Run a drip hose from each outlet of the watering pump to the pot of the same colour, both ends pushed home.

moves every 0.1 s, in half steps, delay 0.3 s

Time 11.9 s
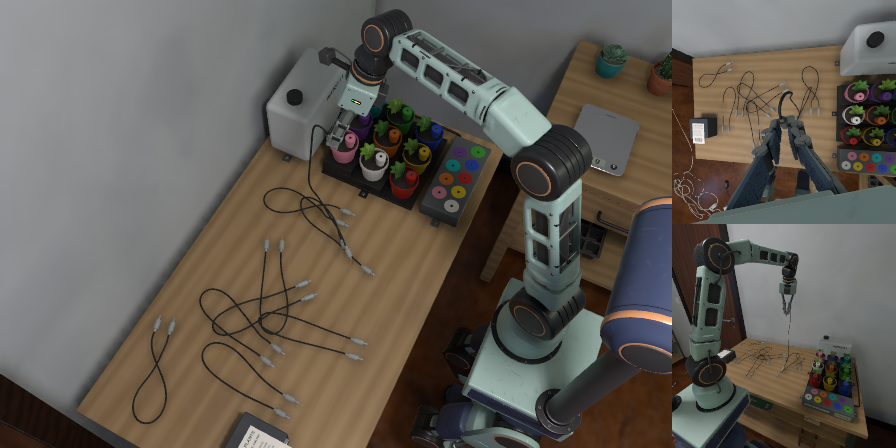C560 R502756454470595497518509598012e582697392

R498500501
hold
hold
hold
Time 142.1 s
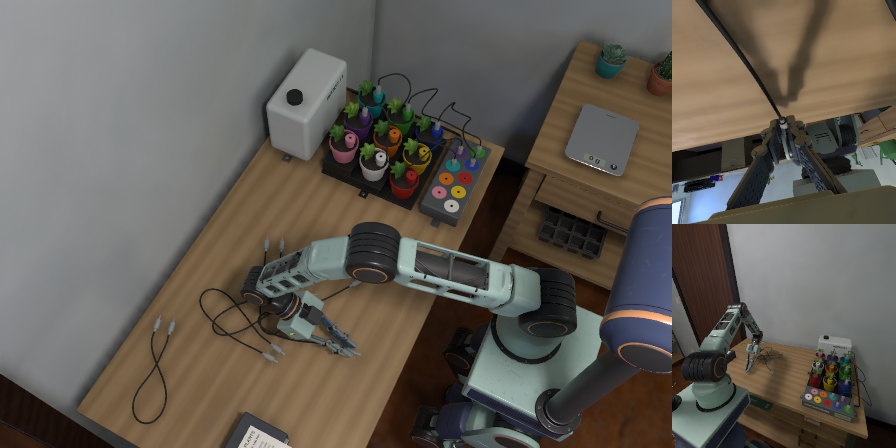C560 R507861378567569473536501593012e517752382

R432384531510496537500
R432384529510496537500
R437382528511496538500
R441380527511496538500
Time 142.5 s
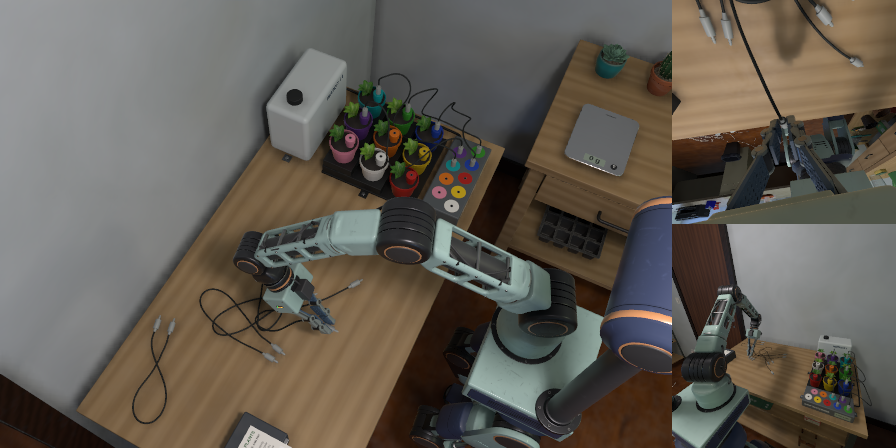C560 R493836384547586480533503594012e530729380

R448380523509496535500
R448374523511496534500
R456372520511498531500
R461372517510498532500
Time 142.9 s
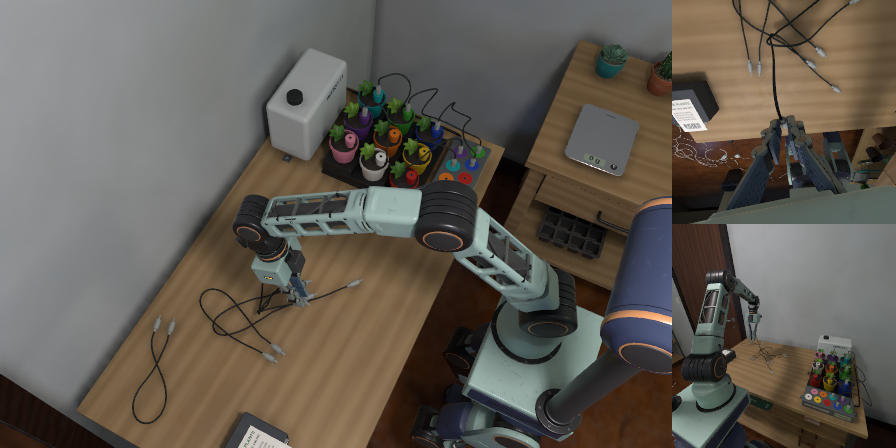C560 R480810390521597489530504595012e544714379

R465368516510496532500
R470368516510496529500
R468366514512498528500
R470372513511498527500
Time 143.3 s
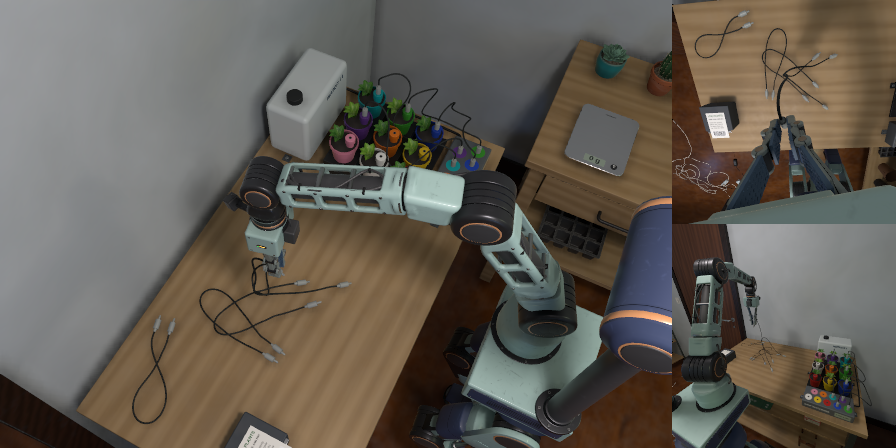C560 R471782394497600497527504596012e556704377

R476396511507498522500
R483424507505498518500
R489462502
R496488501
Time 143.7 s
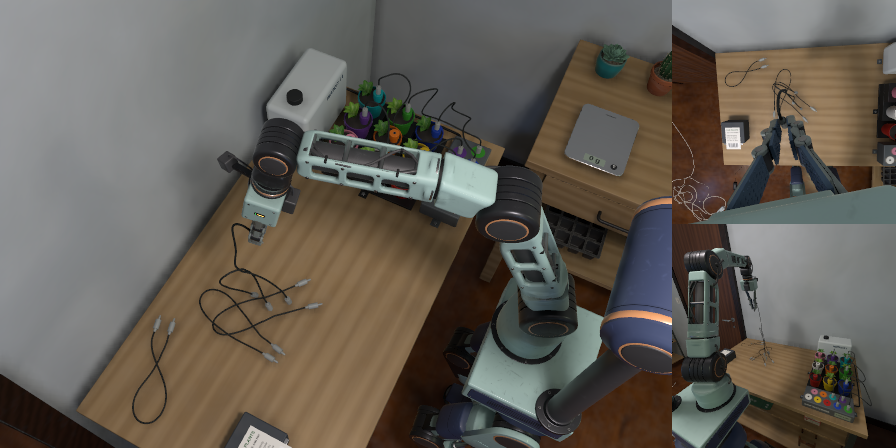C560 R465754397477597504524501597012e565700376

hold
hold
hold
hold
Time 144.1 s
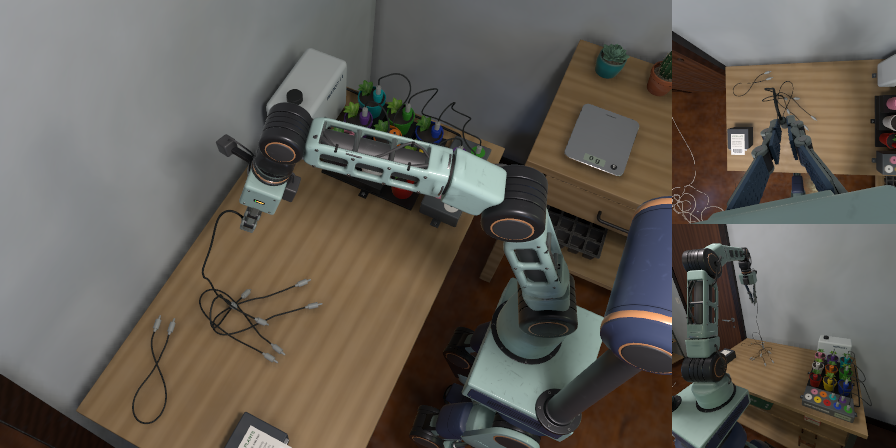C560 R463747398472596506523501597012e566699376

hold
hold
hold
hold
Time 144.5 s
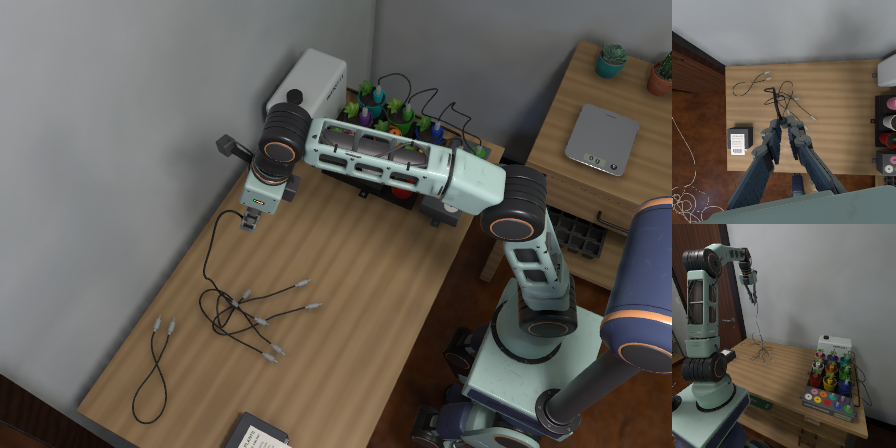C560 R463747398472596506523501597012e566699376

hold
hold
hold
hold
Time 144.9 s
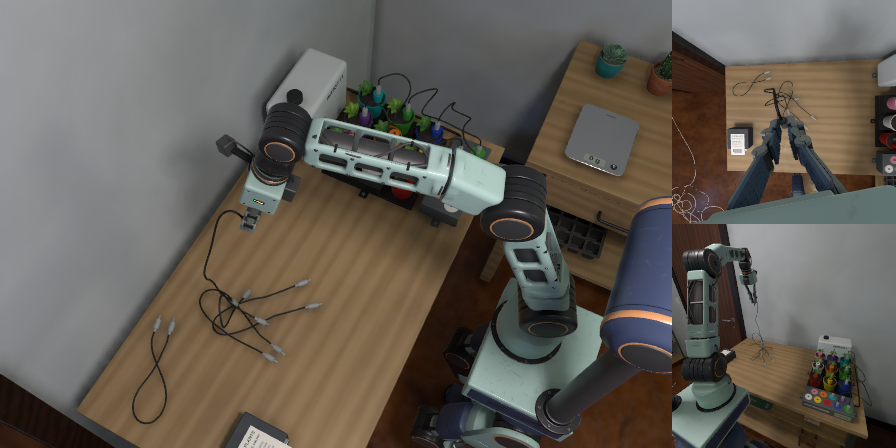C560 R463747398472596506523501597012e566699376

hold
R502480499502500506500
R503458498502500511500
R506432494503500515500
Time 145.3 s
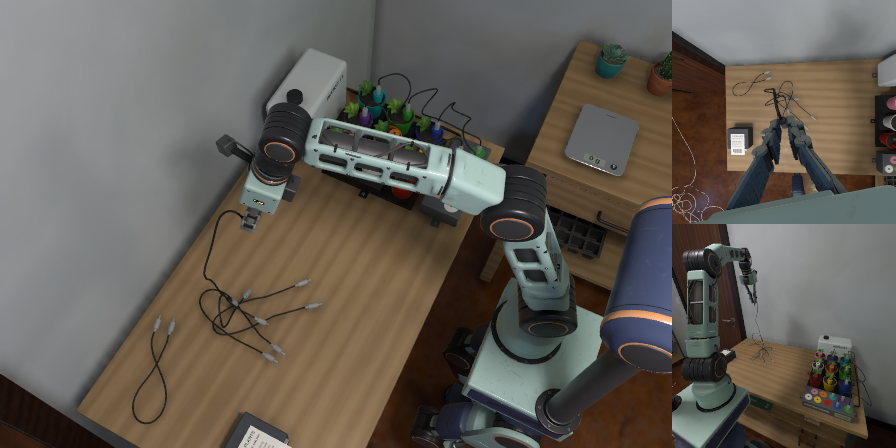C560 R463747398472596506523501597012e566699376

R506416494503500519500
R506410494504500524500
R506412494504500524500
R506424494503500519500
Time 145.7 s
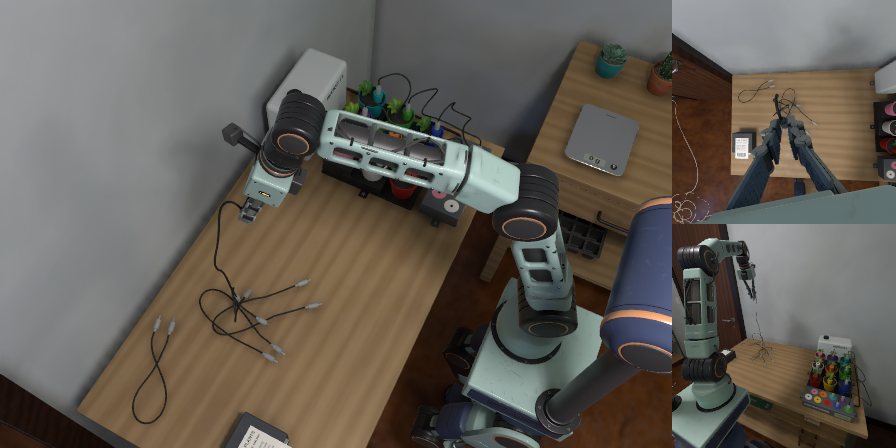C560 R464736397463593508523501597012e570698375

R502438496503500515500
R502452496503500512500
R503468498501500509500
R502482499
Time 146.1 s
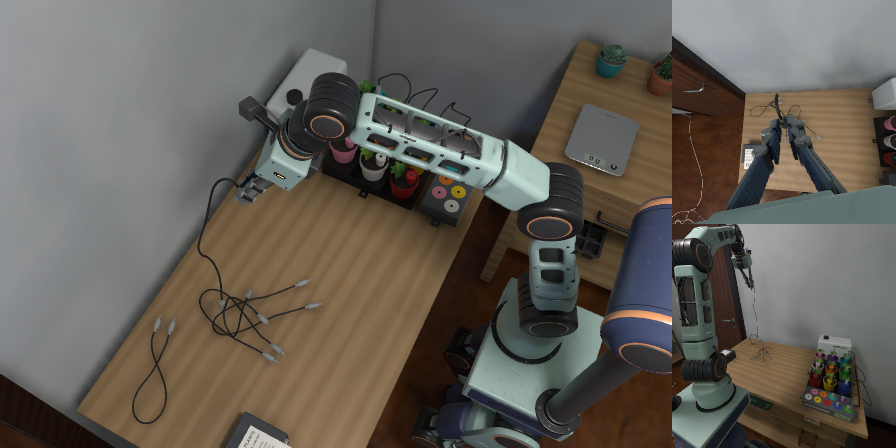C560 R465718396449586510523502597012e578695374

hold
hold
hold
R500500500
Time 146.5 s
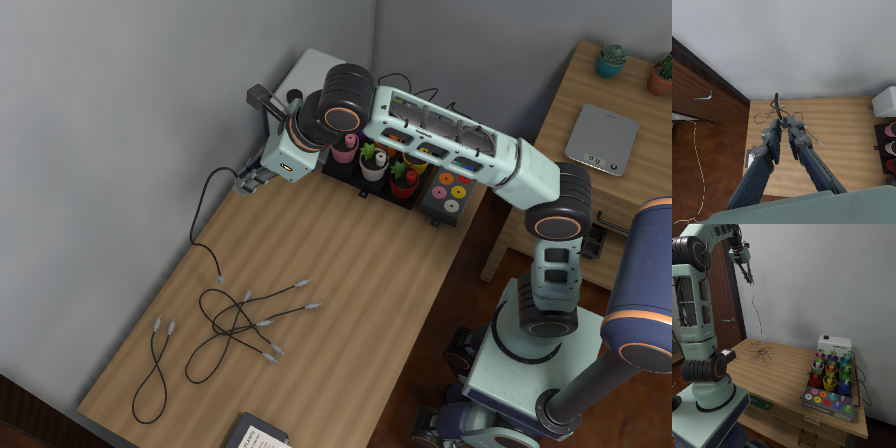C560 R465712396445583511523502597012e581694373

hold
hold
hold
hold
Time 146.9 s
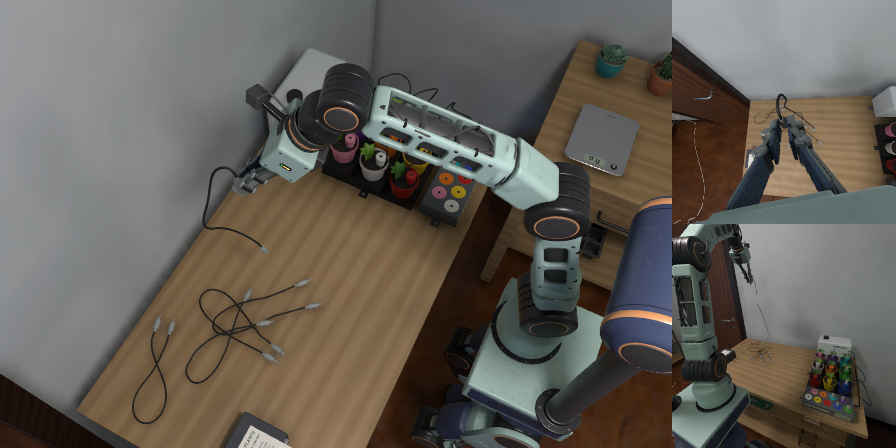C560 R465713396445583511523502597012e580694373

hold
hold
hold
hold
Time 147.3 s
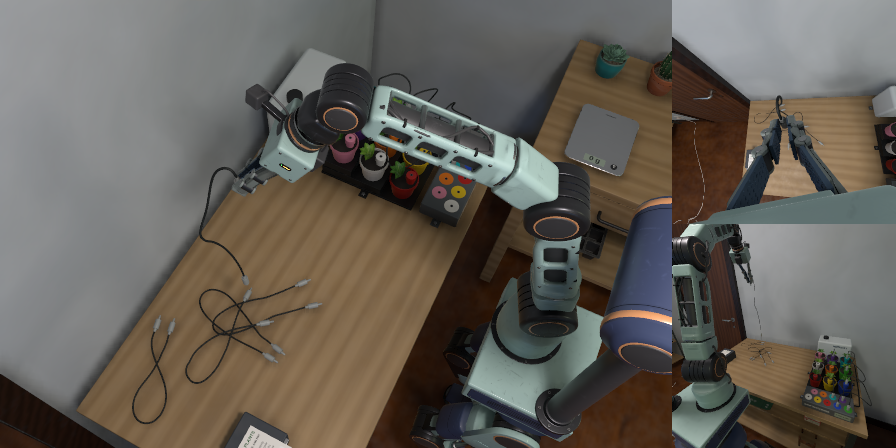C560 R465713396445583511523502597012e580695373

hold
hold
hold
hold
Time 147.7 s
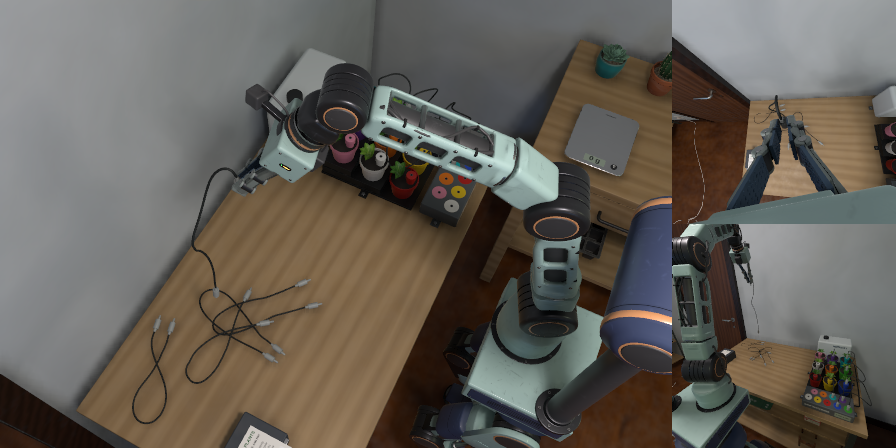C560 R465713396445583511523502597012e580695373

hold
hold
hold
hold
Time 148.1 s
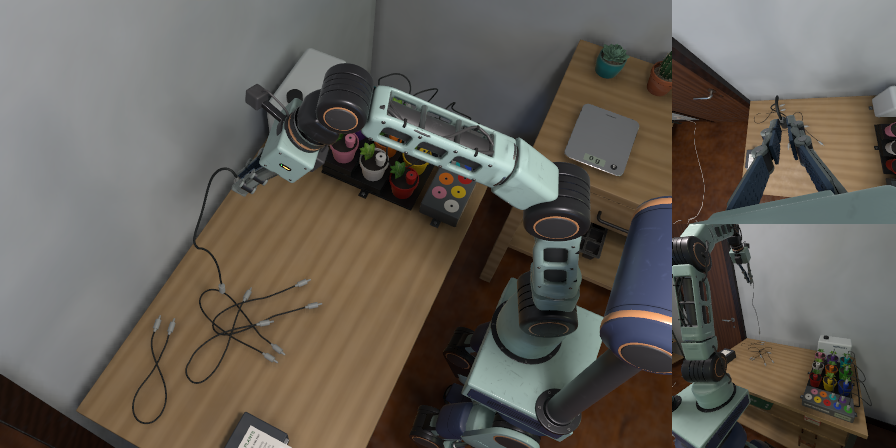C560 R465713396445583511523502597012e580695373

hold
hold
hold
hold
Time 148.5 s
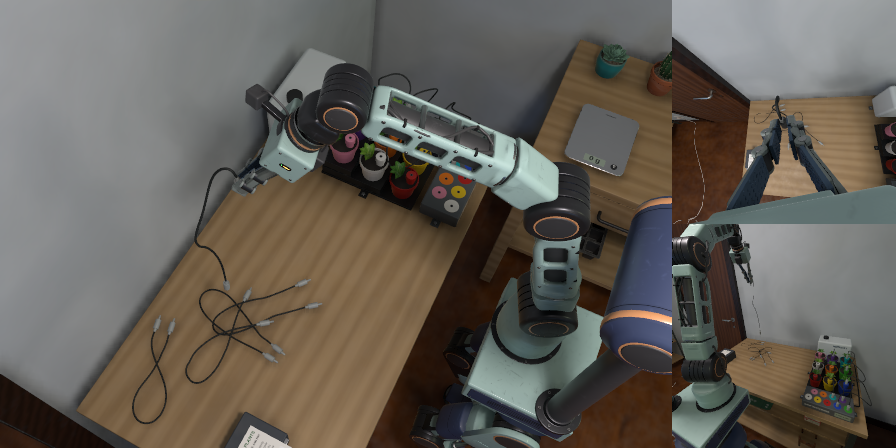C560 R465713396445583511523502597012e580695373

hold
hold
hold
hold
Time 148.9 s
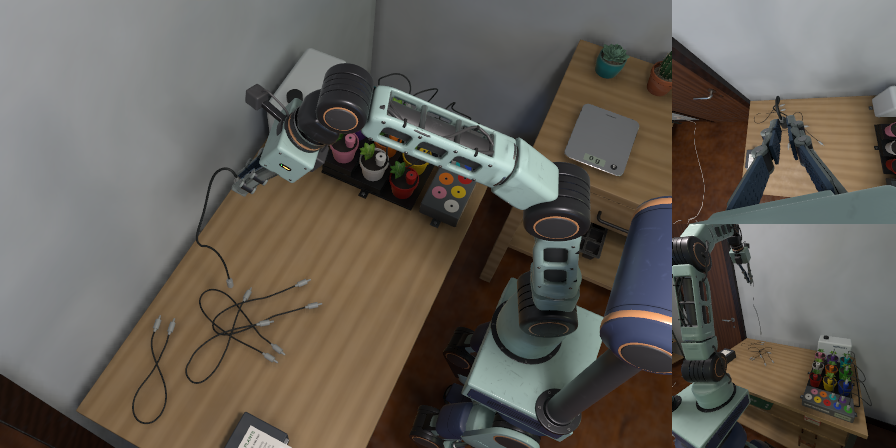C560 R465713396445583511523502597012e580695373

hold
hold
hold
hold
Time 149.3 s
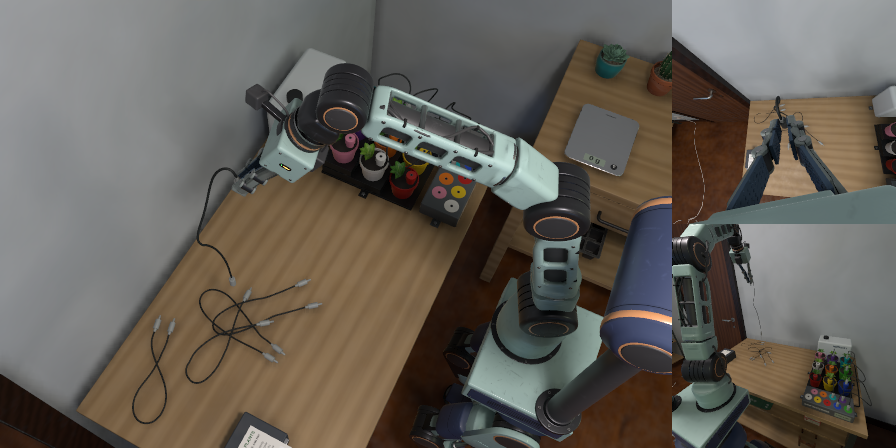C560 R465713396445583511523502597012e580695373

hold
hold
hold
hold
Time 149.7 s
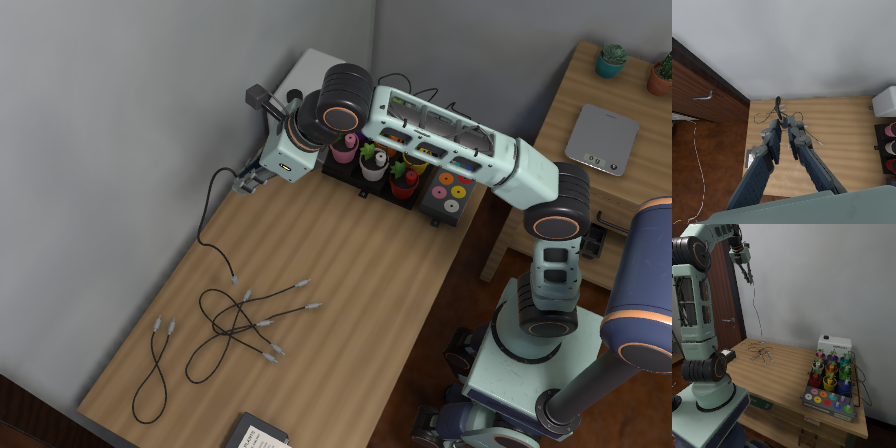C560 R465713396445583511523502597012e580695373

hold
hold
hold
hold
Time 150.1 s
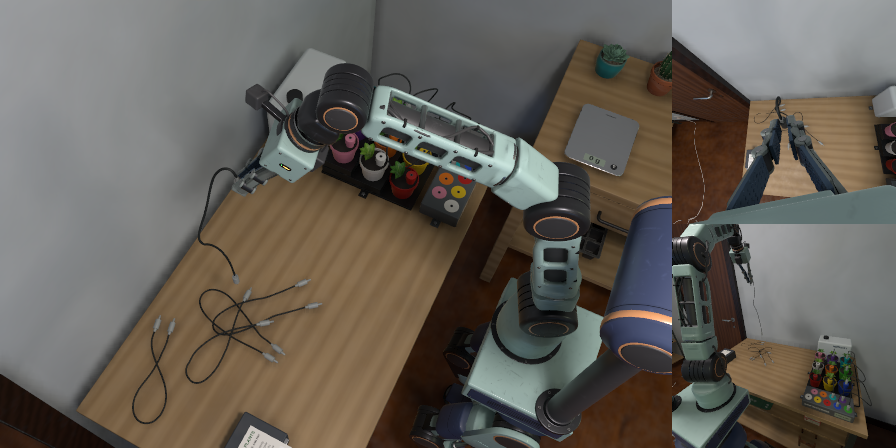C560 R465713396445583511523502597012e580695373

hold
hold
hold
hold
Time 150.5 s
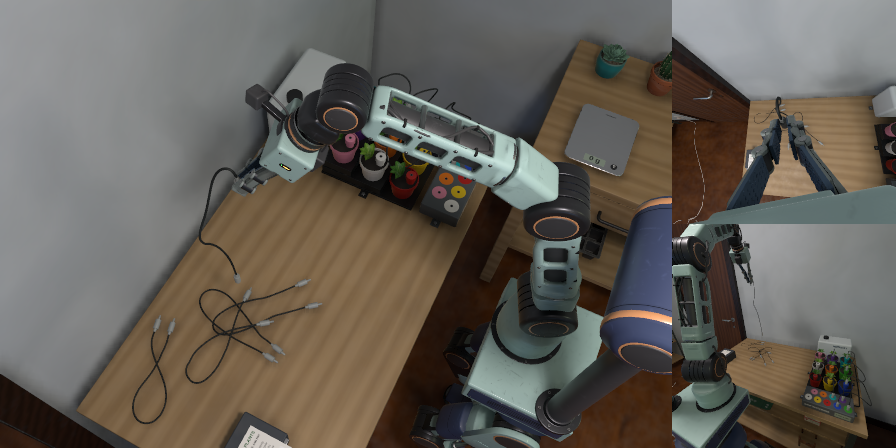C560 R465713396445583511523502597012e580695373

hold
hold
hold
hold
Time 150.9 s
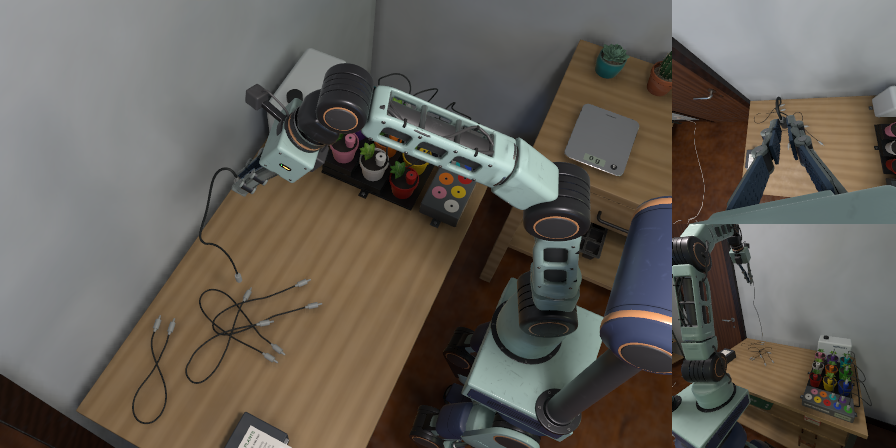C560 R465713396445583511523502597012e580695373

hold
hold
hold
hold
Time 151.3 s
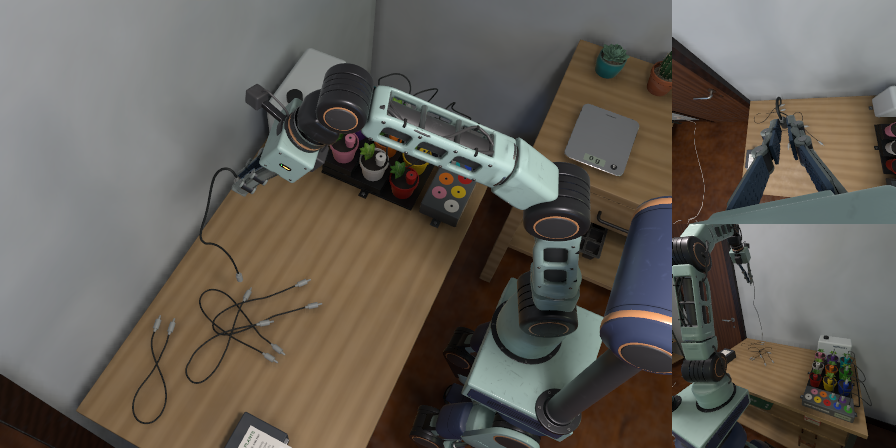C560 R465713396445583511523502597012e580695373

hold
hold
R513520513501490502500
R532544529501478502500
R551566548497466499500
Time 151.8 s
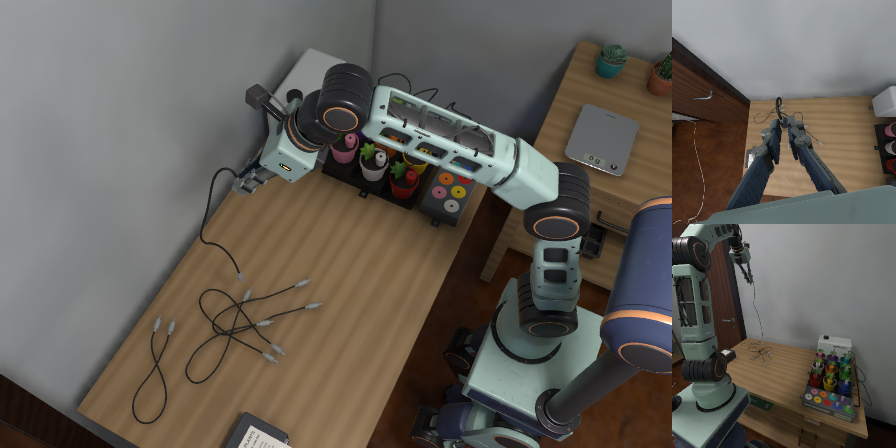C560 R465713396445583511523502597012e580695373

R562586560493456493500
R562596567487452480500
R560596568482452469500
R559598566478454467500
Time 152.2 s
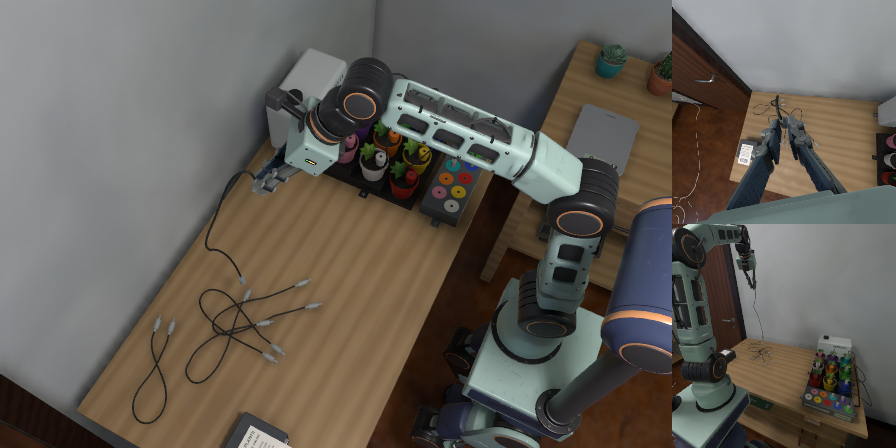C560 R471721401444583503508503600012e589693374

R561598565474456472500e410532563
R566602562474460483500
R566606559478466496500
R574612556486474507500
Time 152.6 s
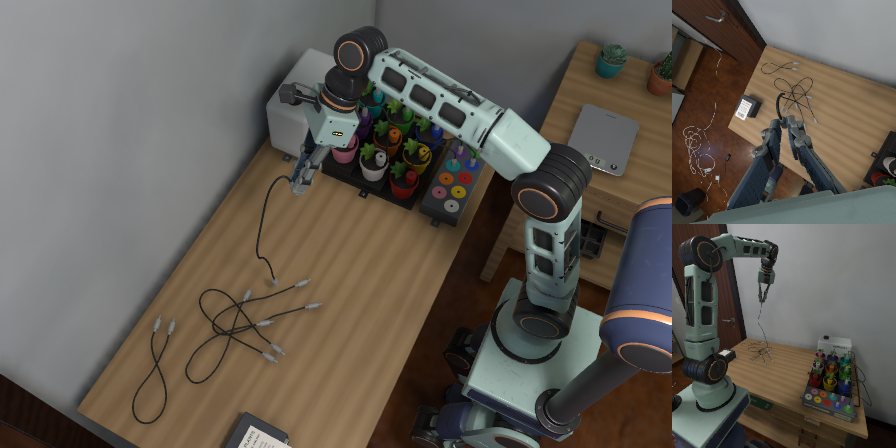C560 R487745417466589470472521594012e580695382

R575610551492482517500
R575610544501490526500
R577614542506496530500
R578612537511504527500
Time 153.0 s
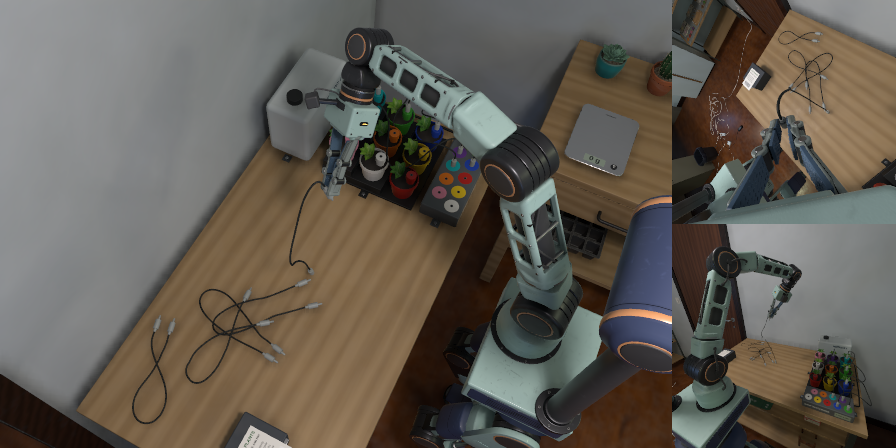C560 R502768430475583450452534581012e571700394

R577614535512508521500
R576616534513510513500
R575614536512512504500
R578608541509516496500e491518537
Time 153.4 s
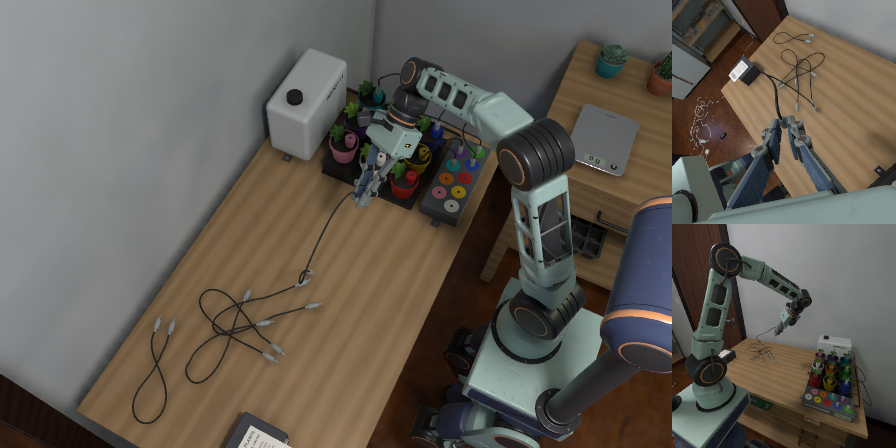C560 R518793438458577453446520581012e578700398

R583602552509520492500
R582588565509524489500
R586578575509528489500
R587562583509534496500
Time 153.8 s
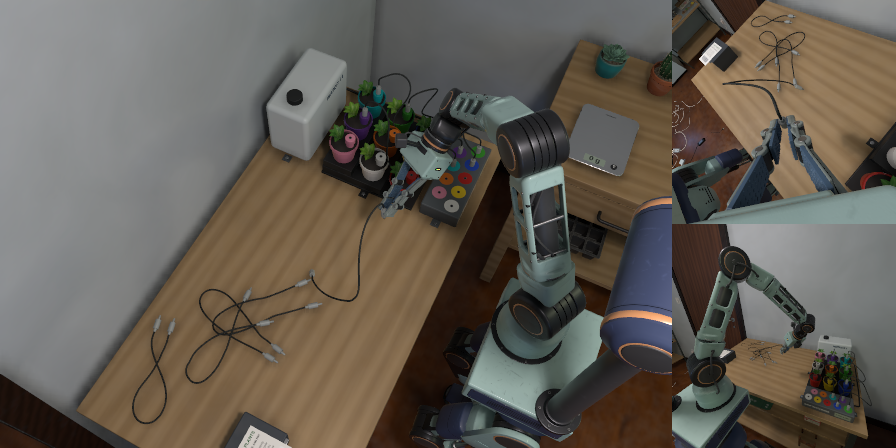C560 R535817446451579463454512588012e578702406

R586548589510536501500
R586536596509538506500e530530555
R584530600508542512500e537536559
R584532600507544514500e545542564
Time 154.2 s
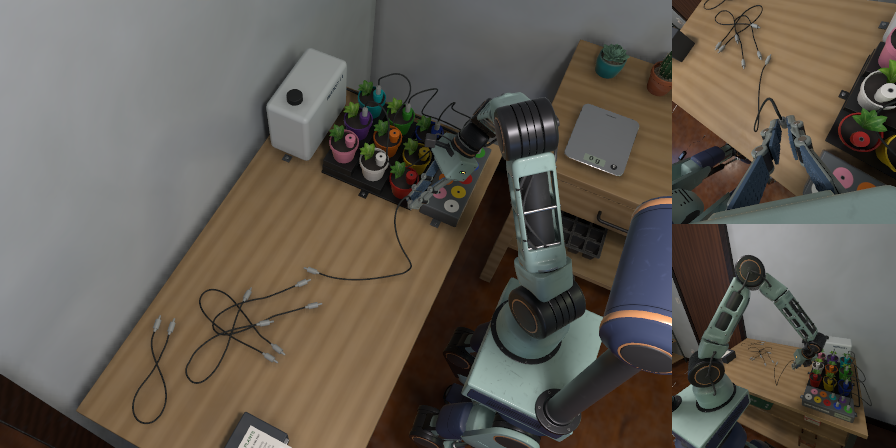C560 R554833463448583480476509597012e579708418

R580534598506542513500
R567536582506534508500
R550538563502528503500
R528540539502518499500
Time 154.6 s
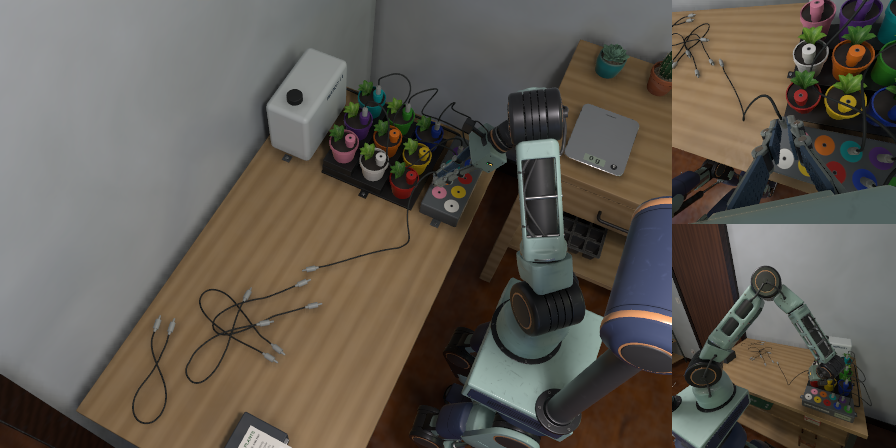C560 R573840484438579501506503600012e588717431

R509540518502508499500
R502526506
R500508500
hold
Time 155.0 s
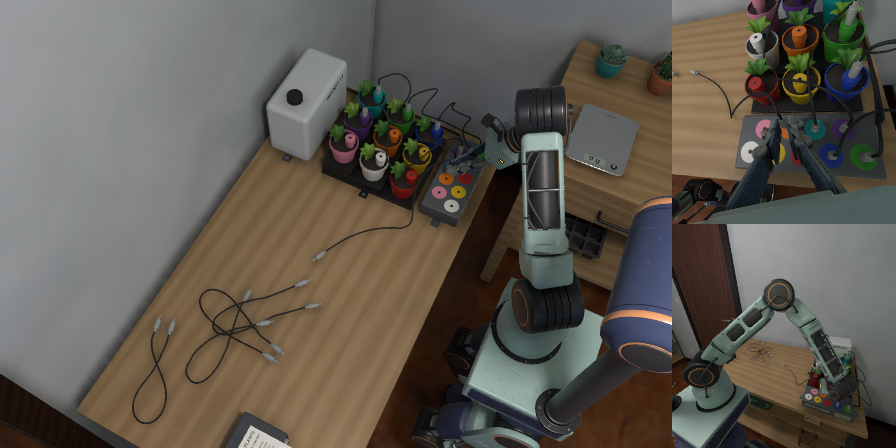C560 R582849496438577513523502597012e594725441

hold
hold
hold
R496504498
